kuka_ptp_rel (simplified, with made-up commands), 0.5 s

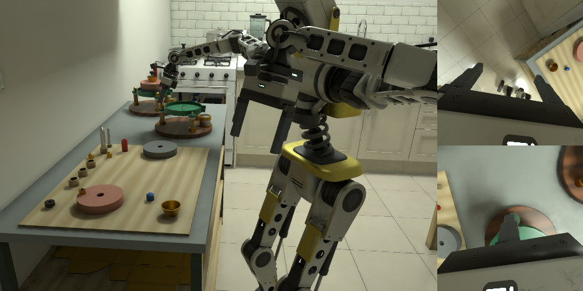R joints 60 106 -81 76 -75 52 -5, 290 -709 141, 33 -16 -93, -47 -88 -1, 0. L joints 130 67 -107 123 97 -91 -114, 396 280 311, 30 6 -95, 21 -98 0, 110. Torso joints 445. Base. Camera 776 880 575, -41 -83 -37, -90 44 2

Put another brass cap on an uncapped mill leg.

R: PTP_REL {A1 -1.64, A2 -4.70, A3 12.51, A4 4.16, A5 -9.68, A6 8.73, A7 11.55}
